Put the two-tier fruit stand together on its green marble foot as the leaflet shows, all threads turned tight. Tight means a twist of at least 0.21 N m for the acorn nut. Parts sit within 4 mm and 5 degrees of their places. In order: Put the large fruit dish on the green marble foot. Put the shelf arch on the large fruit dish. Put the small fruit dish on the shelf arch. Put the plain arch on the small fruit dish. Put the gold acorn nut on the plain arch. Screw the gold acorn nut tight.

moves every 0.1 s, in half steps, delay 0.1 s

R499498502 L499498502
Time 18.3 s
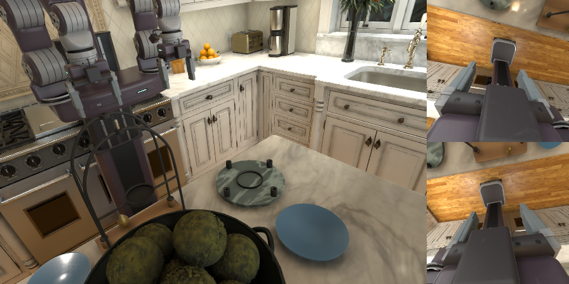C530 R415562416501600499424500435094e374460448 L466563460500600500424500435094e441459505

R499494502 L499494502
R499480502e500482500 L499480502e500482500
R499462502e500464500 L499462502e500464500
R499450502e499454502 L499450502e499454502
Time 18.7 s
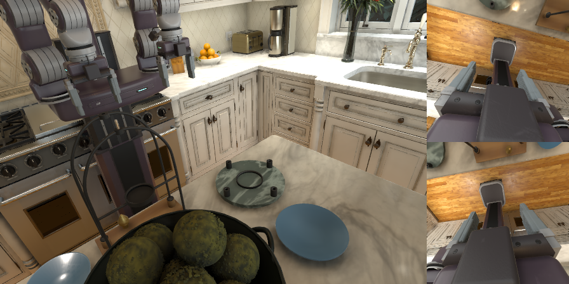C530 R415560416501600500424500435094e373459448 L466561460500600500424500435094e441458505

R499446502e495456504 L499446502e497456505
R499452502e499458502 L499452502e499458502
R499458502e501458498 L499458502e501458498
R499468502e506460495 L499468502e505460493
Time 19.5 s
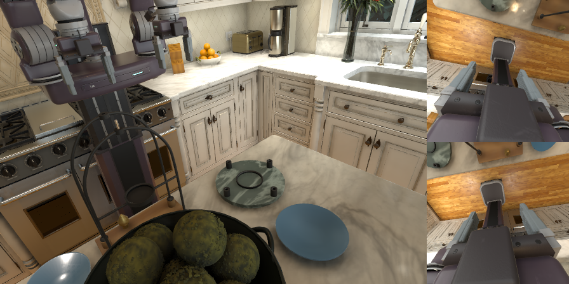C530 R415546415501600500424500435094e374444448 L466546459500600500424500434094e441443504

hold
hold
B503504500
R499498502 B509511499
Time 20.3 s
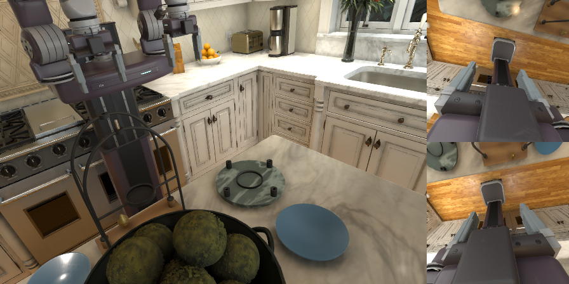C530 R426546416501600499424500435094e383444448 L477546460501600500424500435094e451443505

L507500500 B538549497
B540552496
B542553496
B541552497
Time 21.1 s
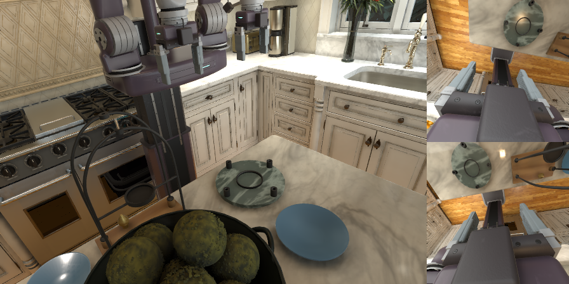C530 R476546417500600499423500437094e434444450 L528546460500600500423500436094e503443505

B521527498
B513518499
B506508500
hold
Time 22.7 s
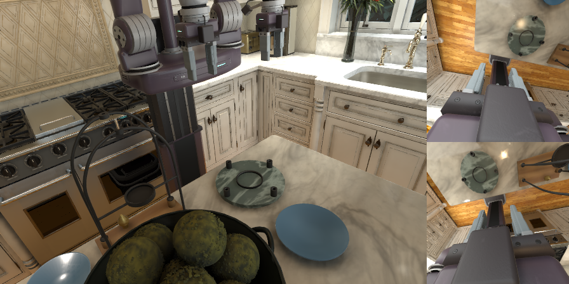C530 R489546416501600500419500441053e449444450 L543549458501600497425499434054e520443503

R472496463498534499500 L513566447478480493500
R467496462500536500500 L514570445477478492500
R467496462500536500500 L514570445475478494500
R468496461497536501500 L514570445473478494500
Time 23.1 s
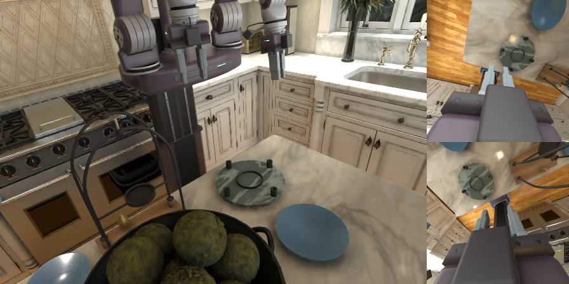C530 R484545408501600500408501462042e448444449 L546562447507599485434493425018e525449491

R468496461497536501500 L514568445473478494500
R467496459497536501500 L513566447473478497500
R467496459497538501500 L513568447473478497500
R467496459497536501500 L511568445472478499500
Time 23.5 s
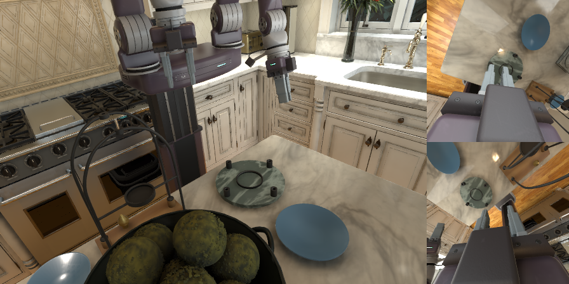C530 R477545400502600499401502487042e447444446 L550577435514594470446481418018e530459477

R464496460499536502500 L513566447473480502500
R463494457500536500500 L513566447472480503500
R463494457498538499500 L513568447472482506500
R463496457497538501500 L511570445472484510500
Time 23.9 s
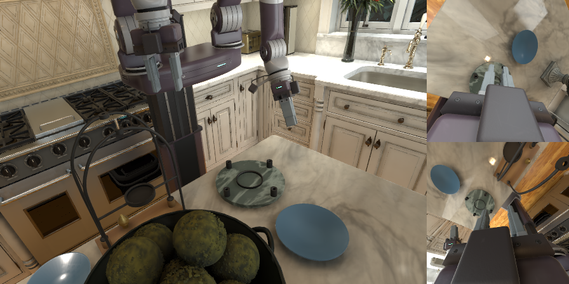C530 R469544389502600498402502518042e446445442 L553594422519587454461463415018e535475464

R463496457497536501500 L510568447473486516500
R464496456497536501500 L509568449474488519500
R463494455497536501500 L509566449477492521500
R461494453497536501500 L509566449478494524500
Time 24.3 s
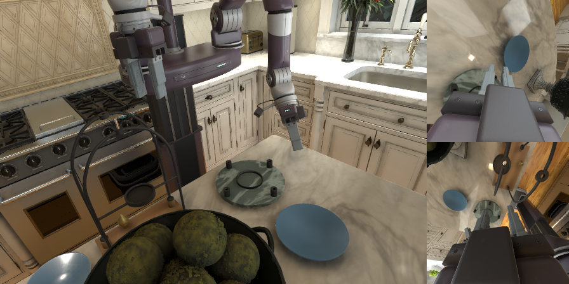C530 R461543379502600497410503543042e445446437 L555609410515579441474445420018e541493456

R460494451497536501500 L509566449478494526500
R460496451497536501500 L508566451478496526500
R461496453498534499500 L508562455482496524500
R465496458498532499500 L509554460484498521500
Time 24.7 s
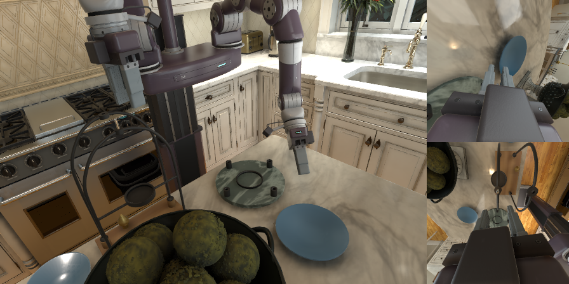C530 R453542369501600496424504565042e443448430 L557623398503571430488431429018e547513453

R472496470499524502500 L506538473487498516500
R481496481499516502500 L504522483491498511500
R491496492 L503508492
hold
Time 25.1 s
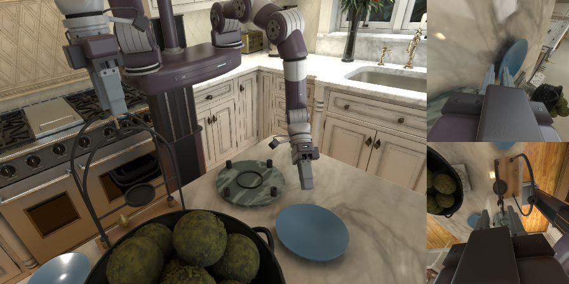C530 R448542362501600496436504576042e441450425 L558631392497566425497425434018e550526453

hold
L501500503
hold
hold
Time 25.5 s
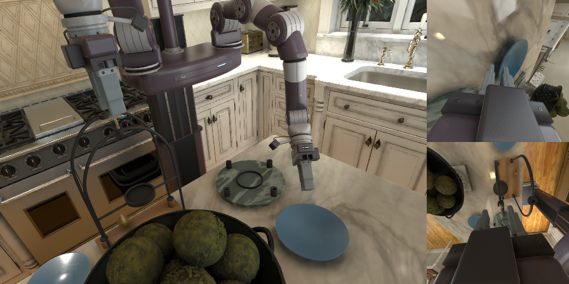C530 R447542362501600495436504576042e441450425 L559631392497566425497425434018e550527453

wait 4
R500496504 L500496504
R500496507
L500496504
hold
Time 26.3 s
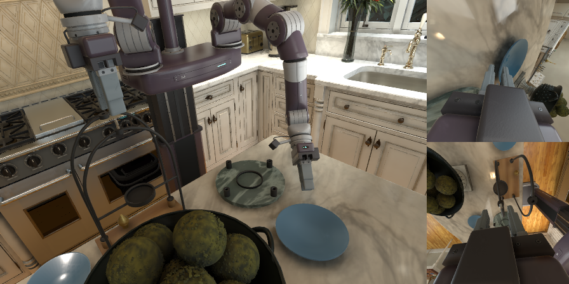C530 R447542362501600495435504576042e441450425 L559631392497566425497425434018e550527453

hold
R498506503502500501500 L498500499494502501500
R497516505504502500500 L495504492488506504500
R496524507507502500500 L493506486479508503500
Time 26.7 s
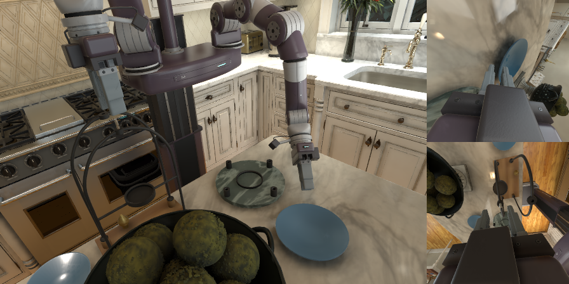C530 R447542362500600496435504576042e441450425 L558631392497565424497424435018e550528453

R496528507 L492506483473510504500
R497528505504500500500 L491508485472512503500
R498524506 L490508486472512503500
R500522504 L490508486477508502500
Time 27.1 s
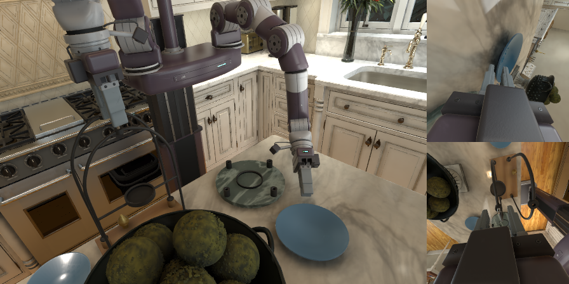C530 R446548363500600500436500577042e441453421 L557633388490552415495414449018e552538456

R500522504 L493508486484506502500
R500522504 L494510480
R500522504 L493510474
R501520503 L493512474
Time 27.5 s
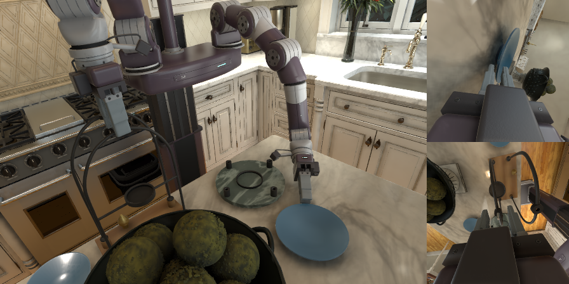C530 R446553363500600500436500577042e441454418 L555635384484541410494409459018e551548458

R501514503 L495510478
R501506503 L498506489
hold
L501498503
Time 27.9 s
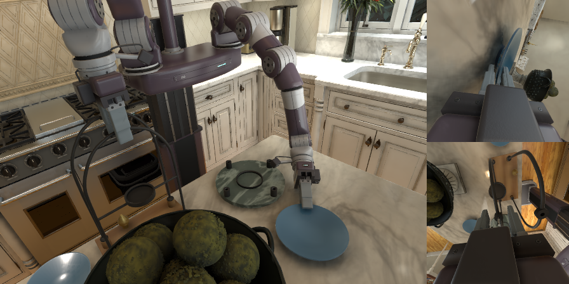C530 R446557363500600500436500577042e442456416 L554638379484541410494409459018e548552458

R500498504500500500460 L501498503500500500482
R501498503500500500460
R501498503500500500472
L500500504
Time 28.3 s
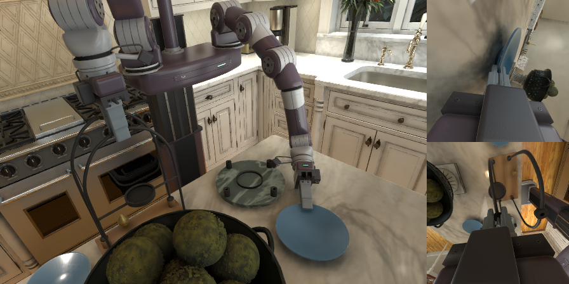C530 R446557363500600500436500577017e442456416 L554637379484541410493409460006e548552458

hold
hold
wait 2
R501482503 L500482504
R501464503 L500464504
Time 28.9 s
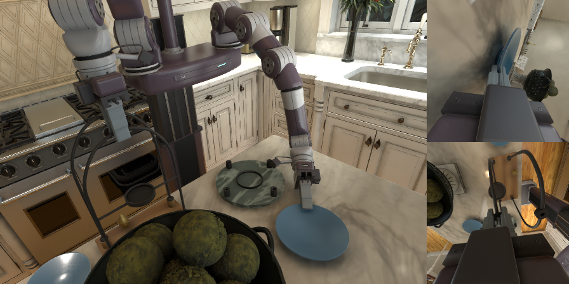C530 R446557363500600501436500577017e442456416 L554637379485541410493409460006e548552458

R501450503 L501446503
R500446507 L497442508
R503458509497496501500 L490448522496502500500
R510472514497492501500 L481458537
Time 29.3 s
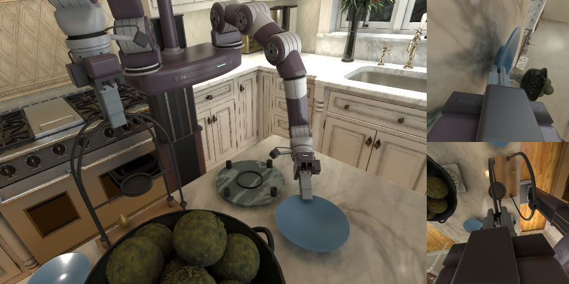C530 R447548363500600501436500577017e441453420 L553628381485543411494409458005e549541455

R519486522500486500500 L469468559497504501500
R529492528501478498500 L461470575497506501500
R537496535500472500500 L456470583496508502500
R542494539500470500500 L454468587496508502500
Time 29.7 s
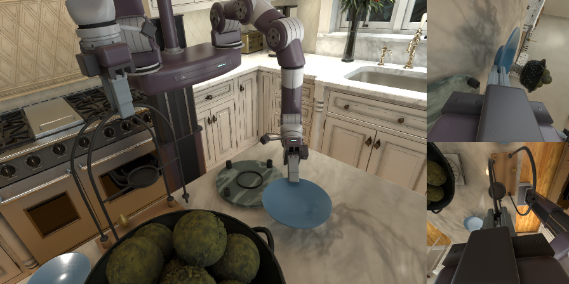C530 R451546367500600500426500568017e443451424 L546623394482542411492409458006e551532455

R544494543500468500500 L452470593497508501500
R542496542500466500500 L452474593497508501500
R541496540500466500500 L452482593497508501500
R540496538501466498500 L450492592497510501500
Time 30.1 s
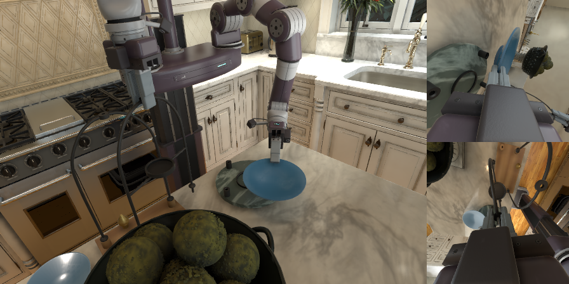C530 R460546375499600499412500548017e446449430 L536618413477542412490409459006e553526459

R540496538501466498500 L453500588497510501500
R538496537500468500500 L457504582497510501500
R535494534500470500500 L469508563497508501500
R533494531500474500500 L479510544497506501500
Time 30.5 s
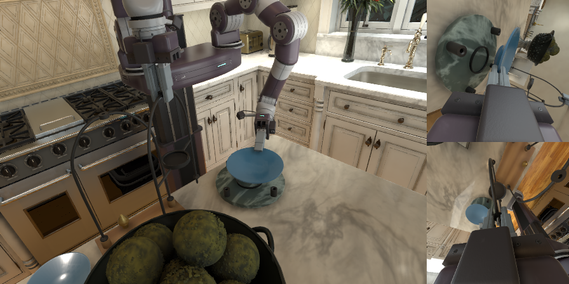C530 R469546382500600499403500525017e448448434 L527619431471542414487409460006e556529465

R523496524500480500500 L488514523
R514496516500488500500 L495516508
R505496508501494498500 L498512503497500501500
hold
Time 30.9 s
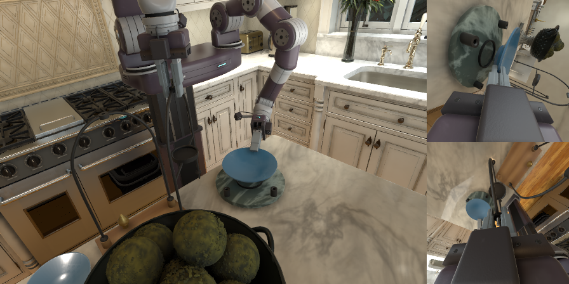C530 R473546386500600499401500512017e449447436 L525623435470542414487409460006e558534468

hold
R498496503499500502500 L499496502497500501500
hold
hold
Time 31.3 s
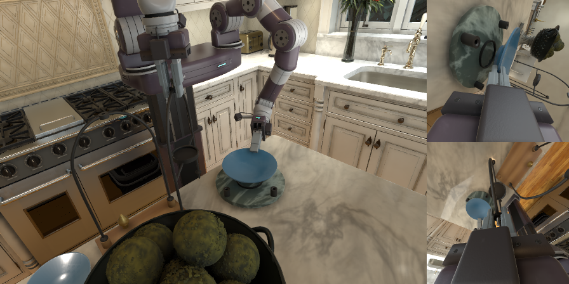C530 R473546386500600499401500512017e449447436 L525623435470542414487409461006e558535468

hold
L501496503497500501500
hold
hold
L498498503
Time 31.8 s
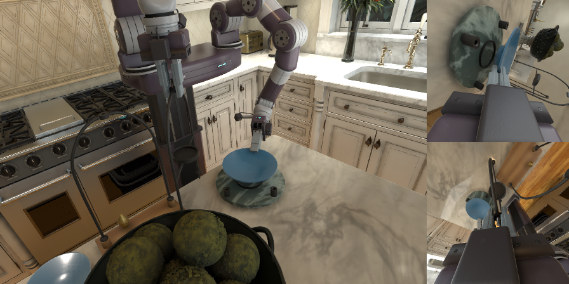C530 R473546386500600499401500512017e449447436 L525623435470541414487409461006e558535468

L498502503497500501500
L500506504496500500500
L500506504
L500506504496502500500
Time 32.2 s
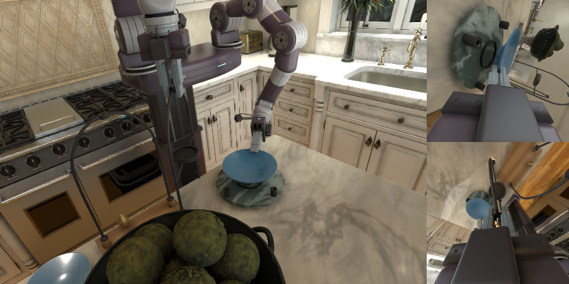C530 R473546386500600499401500512017e449447436 L525624435470541414487409462006e558536469

L500506504
L500508504496500500500
L500508504
L500508504496500500500
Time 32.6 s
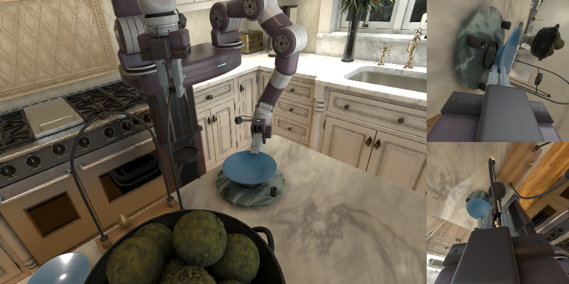C530 R473546386500600499401500512017e449447436 L525626435469539413486408464006e559539470

L500506504
L498506503
L499506502
L499508502
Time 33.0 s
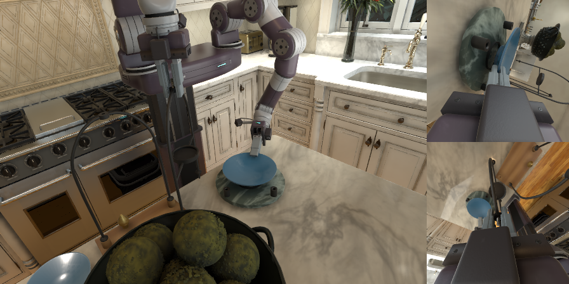C530 R473546386500600499401500512017e449447436 L525628436469539413485408464006e558542471

L499508502
L498508503
L499506502
L499506502
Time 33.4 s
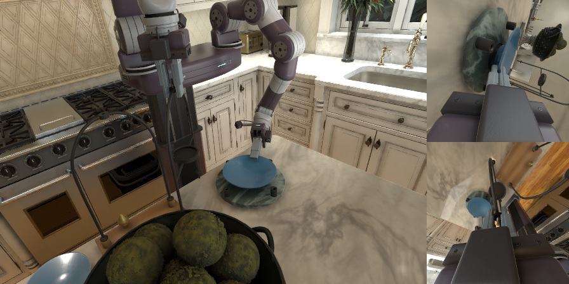C530 R473546386500600499401500512017e449447436 L525631435469539413485408464006e558544471

L498508503
L500508504
L501508503
L499508502
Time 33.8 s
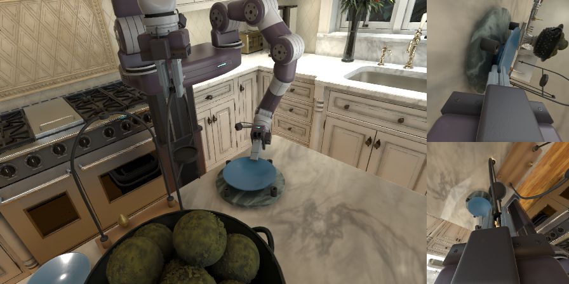C530 R473546386500600499401500512017e449447436 L525633436469539413485408464006e558546471

L499506502
L499496502
hold
hold
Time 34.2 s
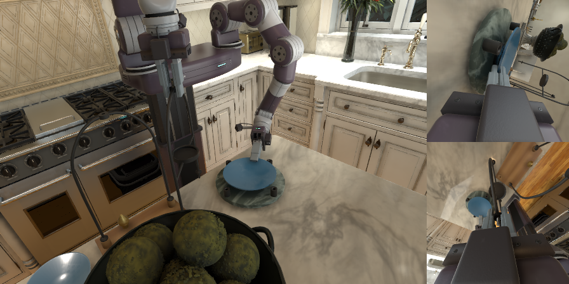C530 R473546386500600499401500512017e449447436 L525633436470538413485408465005e557547472

hold
hold
hold
L499498502500500500513
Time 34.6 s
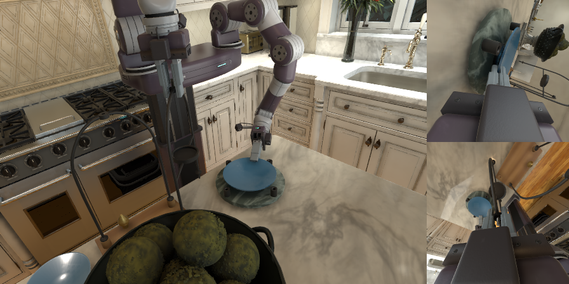C530 R473546386500600499401500512017e449447436 L525633435469539413485408464005e557546471

L499498502
hold
hold
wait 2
R508496510500496500500 L504490519
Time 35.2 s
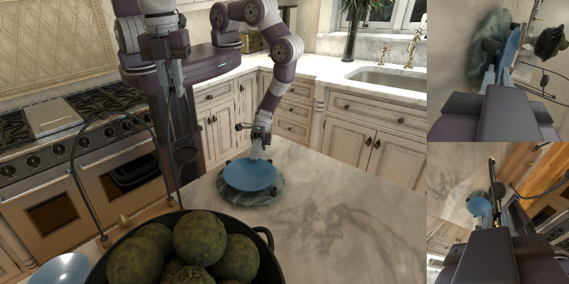C530 R473546386500600499401500512017e449447436 L525633435469539413485408464018e557546471

R519496519500490500500 L512484536
R532494528500482500500 L521482542499498502500
R543494537500478500500 L526482541500494500500
R551496542500474500500 L537488531499486497500
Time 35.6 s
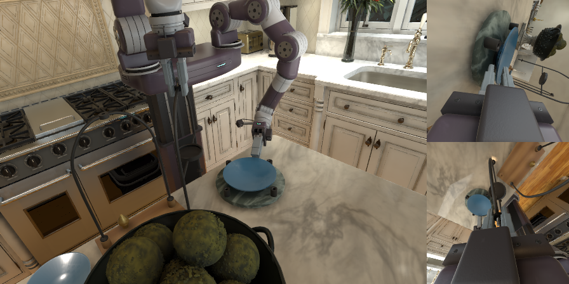C530 R477546389500600499400500505017e451447438 L527631441470539413486408464018e563545477

R555496545501472498500 L547494519499478497500
R556496543501470498500 L559498512500470496500
R554496542501470498500 L569498511502464494500
R551496540500472500500 L574500510503462495500
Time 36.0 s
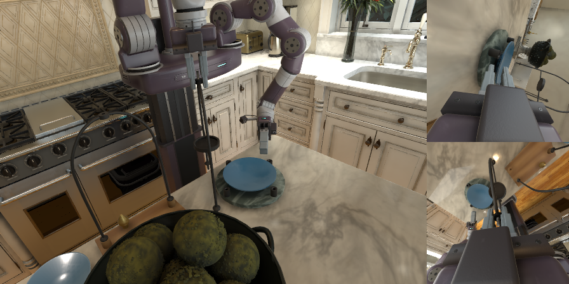C530 R489546398500600499401500484017e454447440 L537630446484539409489408462018e569544486

R546496536500476500500 L576500511503462495500
R542496534500478500500 L580500513503460492500
R540496533501478498500 L581500514503460492500
R539496532501478498500 L581498514504460493500
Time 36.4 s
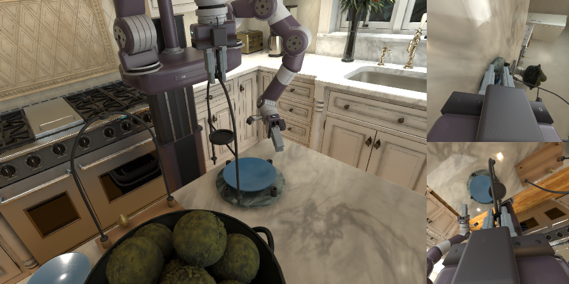C530 R499546405499600499406499466017e458447442 L553630448510541410497409458018e571543490

R537496531501478498500 L583498515504460493500
R537496531500478500500 L586500518505460492500
R540496530500480500500 L588500519505462492500
R540496530500480500500 L591498518506460494500
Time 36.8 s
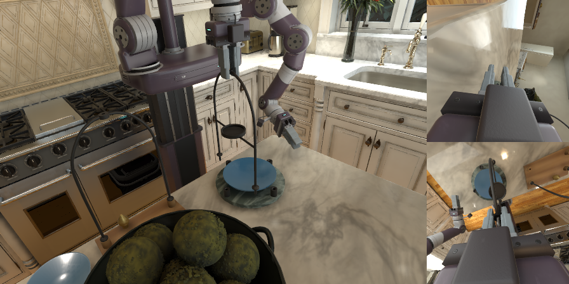C530 R508546412500600500413500451017e462448444 L571630452537543417505410456018e571542489

R537496531501480498500 L592498519506460494500
R529498526501484498500 L594498520507460493500
R521498519500488500500 L596498521507460493500
R510504511500492500500 L593498522507462493500
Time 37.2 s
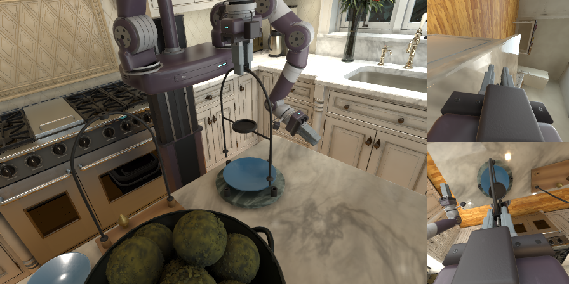C530 R516546418500600500420500440017e466449445 L591630456559544432513412455018e572539487

R504510505 L586498522508466495500
R499512502 L566498516507474497500
R497510501 L546496510504482498500
R494504501 L521496504502490497500
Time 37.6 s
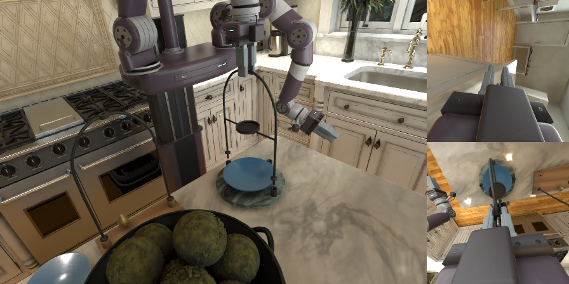C530 R518548419500600500423500437017e469450445 L607630460573544448520413455018e573537485

L506496502
hold
hold
R497496501
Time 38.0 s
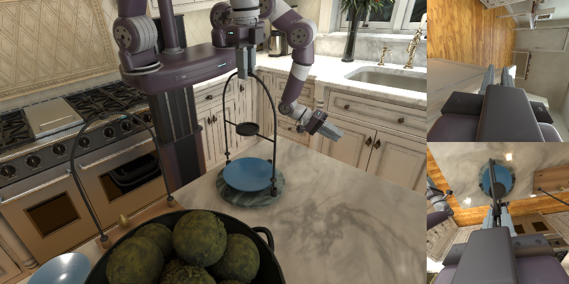C530 R518550419500600500423500437017e469451444 L612630461577544453522413455018e573537484

hold
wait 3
R494496498 L496496500
hold
L496498500
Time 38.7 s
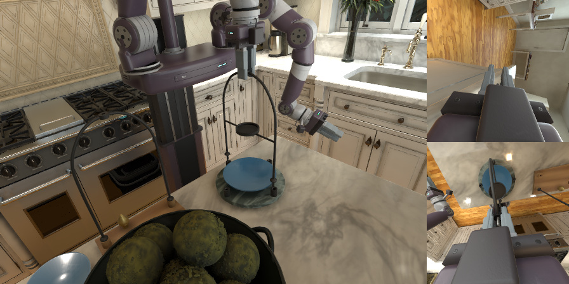C530 R518550419500600500423500437017e469451444 L611630460577544453522413455018e573537484

R494496501
hold
hold
R500498500
R502502501
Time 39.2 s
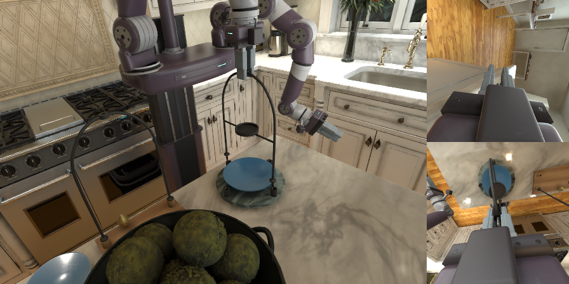C530 R518550419500600500423500437017e469450444 L611630460577544453522413455018e572537484

R502504501
R499506502
R497506501
R496506502
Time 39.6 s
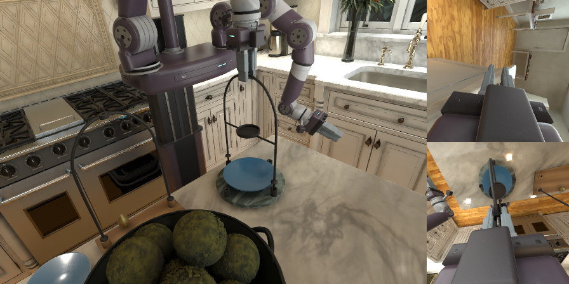C530 R518551419500600500423500437017e470451444 L611630460577544453522413455018e572537484

R496506502
R496506502
R497506501
R497506501
